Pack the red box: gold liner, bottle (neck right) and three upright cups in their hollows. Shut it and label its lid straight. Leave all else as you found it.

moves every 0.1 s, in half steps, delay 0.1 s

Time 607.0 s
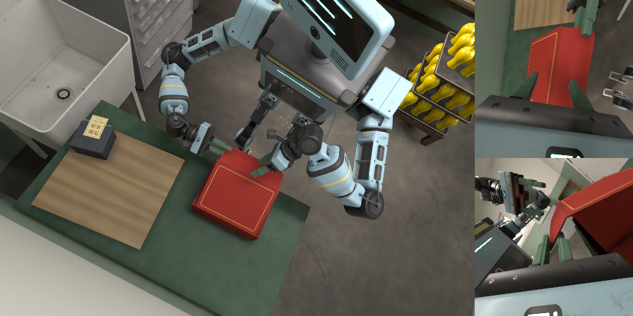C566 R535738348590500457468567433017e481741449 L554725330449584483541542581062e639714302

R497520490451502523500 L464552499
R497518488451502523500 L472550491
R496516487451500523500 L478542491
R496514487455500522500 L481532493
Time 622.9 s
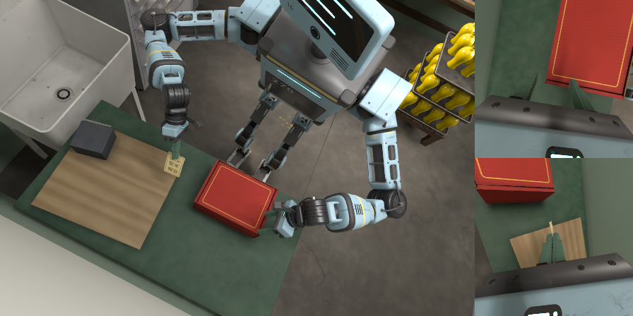C566 R491736339502579438469442425000e465702445 L566746286450587497541526587062e666717303

R605492456499506498500e522504403
R605492456e527500403
R604492459
R604492459
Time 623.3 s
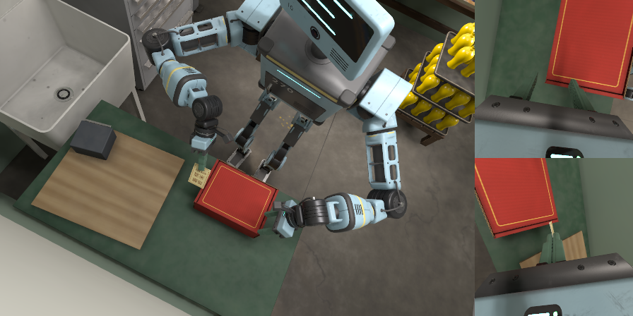C566 R513734329500578438466442427000e469704424 L566746286450587497541526587062e666717303

R604494457
R598498460
R587504463502500499500
R563514470
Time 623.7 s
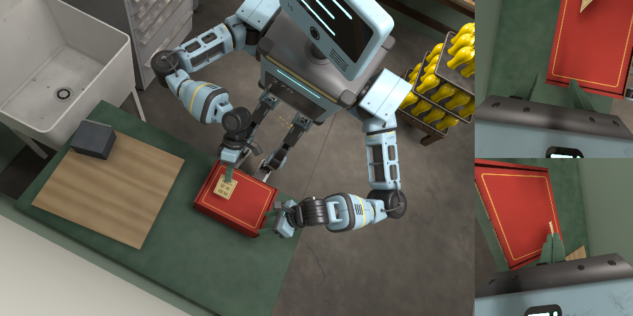C566 R535733320500578438466442426000e479705404 L566746286450587498541526587062e666717303

R540522477504500498500
R517524485504500498500
R503520492504500498500
hold
